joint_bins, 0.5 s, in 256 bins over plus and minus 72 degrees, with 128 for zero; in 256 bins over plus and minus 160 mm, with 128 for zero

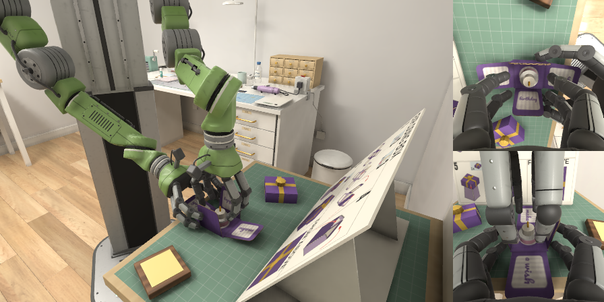R joints -52 -8 29 35 51 27 35, 468 169 830, 80 49 -34, 52 -85 0, 82, tips 18 -49 147, 18 49 147, -18 49 147, -18 -49 147. L joints -2 -10 49 49 33 -105 66, 492 185 852, 1 0 -100, -85 -52 -1, 60, tips 18 38 146, 18 -38 146, -18 -37 146, -18 39 147. Torso joints 841. Base. Camera 939 19 1225, -83 34 -45, 38 93 -1

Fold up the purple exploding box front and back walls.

128 128 128 128 128 128 128 160 129 129 128 128 127 128 128 128 128 128 128 128 129 123 144 123 133 118 183 121 129 128 128 128 128 128 128 128 128 128 128 128 128 128 128 128
